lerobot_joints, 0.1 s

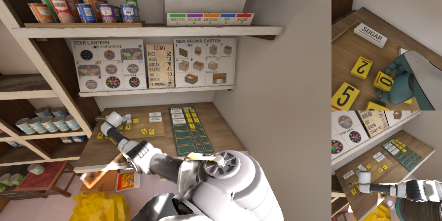R joints 47 -6 39 -28 -54 56, 693 -210 25, 12 12 -98, 77 -63 1, 26, tips 15 19 124, 15 75 126, 7 44 74, -10 40 66, -21 39 60. Torso joints 448. Base. Head -45 40. Camera 53 -63 660, 54 -54 -65, -71 -71 0
{"j1.pos": 47.3, "j2.pos": -5.9, "j3.pos": 38.7, "j4.pos": -28.0, "j5.pos": -53.9, "j6.pos": 55.9, "grip.pos": 27, "thumb_x.pos": 14.8, "thumb_y.pos": 18.9, "thumb_z.pos": 124.5, "index_x.pos": 15.2, "index_y.pos": 75.3, "index_z.pos": 125.5, "middle_x.pos": 6.6, "middle_y.pos": 43.7, "middle_z.pos": 73.7, "ring_x.pos": -10.0, "ring_y.pos": 40.1, "ring_z.pos": 66.3, "little_x.pos": -21.1, "little_y.pos": 38.7, "little_z.pos": 59.8, "t1.pos": 448.2, "forward.pos": 0.0, "left.pos": 0.0, "turn_left.pos": 0.0, "pan.pos": -45.0, "tilt.pos": 40.1}

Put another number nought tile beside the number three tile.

{"j1.pos": 47.3, "j2.pos": -5.8, "j3.pos": 38.8, "j4.pos": -27.9, "j5.pos": -54.0, "j6.pos": 55.8, "grip.pos": 25, "thumb_x.pos": 14.8, "thumb_y.pos": 21.8, "thumb_z.pos": 124.5, "index_x.pos": 15.2, "index_y.pos": 72.8, "index_z.pos": 125.5, "middle_x.pos": 6.6, "middle_y.pos": 43.7, "middle_z.pos": 73.8, "ring_x.pos": -10.0, "ring_y.pos": 40.0, "ring_z.pos": 65.4, "little_x.pos": -20.8, "little_y.pos": 38.6, "little_z.pos": 59.9, "t1.pos": 448.2, "forward.pos": 0.0, "left.pos": 0.0, "turn_left.pos": 0.0, "pan.pos": -44.9, "tilt.pos": 40.1}
